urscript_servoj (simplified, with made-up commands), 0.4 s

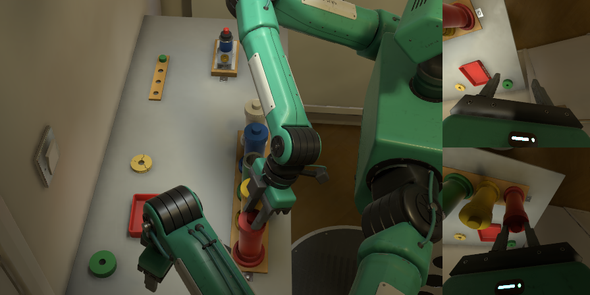R joints 112 -11 -94 110 -93 75 -89, 342 217 164, 29 19 -94, -54 84 0, 35. L joints 121 78 -104 121 98 -91 28, 476 399 211, 17 -4 -99, 25 97 0, 71. Torso joints 543. Camera 267 815 1085, 15 -63 -76, -97 -24 1
right: servoj([1.9536, -0.1944, -1.6352, 1.9168, -1.6265, 1.3012, -1.5601])
right: rq_move(174)
left: servoj([2.1032, 1.3687, -1.8226, 2.1104, 1.7149, -1.5957, 0.4895])
left: rq_move(92)
set_torso([0.543])

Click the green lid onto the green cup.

right: servoj([1.9822, -0.0459, -1.5772, 1.9457, -1.5553, 1.3398, -1.6840])
left: servoj([2.0308, 1.2280, -1.8245, 2.0229, 1.6251, -1.5000, 0.7096])
left: rq_move(71)
